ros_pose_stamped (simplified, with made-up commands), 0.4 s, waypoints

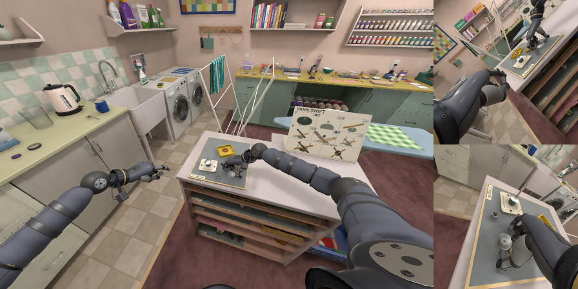R 575 -241 14, -8 10 -99, 79 61 0, 32, tips 16 14 108, 16 80 109, 6 43 74, -10 40 66, -21 39 59. L 585 113 99, 20 -29 -94, -54 77 -35, 0, tips 33 -78 95, 29 -109 121, 6 -40 64, -9 -37 59, -22 -37 54. Base. Head -17 40. Camera 132 -25 628, 73 -23 -64, -29 -96 0
right_pose: {position: {x: 0.5745, y: -0.2407, z: 0.0137}, orientation: {x: -0.441, y: -0.895, z: -0.027, w: 0.058}}
right_gripper: {position: 0.0320}
right_thumb: {thumb_x: 0.0157, thumb_y: 0.0145, thumb_z: 0.1083}
right_index: {index_x: 0.0157, index_y: 0.0797, index_z: 0.1088}
right_middle: {middle_x: 0.0061, middle_y: 0.0434, middle_z: 0.0739}
right_ring: {ring_x: -0.0096, ring_y: 0.0400, ring_z: 0.0657}
right_little: {little_x: -0.0210, little_y: 0.0391, little_z: 0.0594}
left_pose: {position: {x: 0.5851, y: 0.1134, z: 0.0988}, orientation: {x: -0.297, y: 0.938, z: -0.169, w: 0.051}}
left_gripper: {position: 0.0000}
left_thumb: {thumb_x: 0.0326, thumb_y: -0.0779, thumb_z: 0.0948}
left_index: {index_x: 0.0286, index_y: -0.1094, index_z: 0.1214}
left_middle: {middle_x: 0.0056, middle_y: -0.0398, middle_z: 0.0643}
left_ring: {ring_x: -0.0094, ring_y: -0.0371, ring_z: 0.0587}
left_little: {little_x: -0.0217, little_y: -0.0374, little_z: 0.0543}
base: {forward: 0.0000, left: 0.0000, turn_left: 0.000}
head: {pan: -0.298, tilt: 0.698}

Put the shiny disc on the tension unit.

right_pose: {position: {x: 0.5741, y: -0.2411, z: 0.0053}, orientation: {x: -0.441, y: -0.895, z: -0.027, w: 0.057}}
right_gripper: {position: 0.0321}
right_index: {index_x: 0.0158, index_y: 0.0798, index_z: 0.1094}
right_middle: {middle_x: 0.0061, middle_y: 0.0436, middle_z: 0.0737}
right_ring: {ring_x: -0.0096, ring_y: 0.0401, ring_z: 0.0650}
right_little: {little_x: -0.0210, little_y: 0.0391, little_z: 0.0586}
left_pose: {position: {x: 0.5850, y: 0.1134, z: 0.0988}, orientation: {x: -0.297, y: 0.938, z: -0.170, w: 0.051}}
left_thumb: {thumb_x: 0.0326, thumb_y: -0.0785, thumb_z: 0.0948}
left_index: {index_x: 0.0290, index_y: -0.1096, index_z: 0.1219}
left_middle: {middle_x: 0.0056, middle_y: -0.0398, middle_z: 0.0642}
left_ring: {ring_x: -0.0094, ring_y: -0.0372, ring_z: 0.0586}
left_little: {little_x: -0.0216, little_y: -0.0380, little_z: 0.0540}
head: {pan: -0.296, tilt: 0.698}
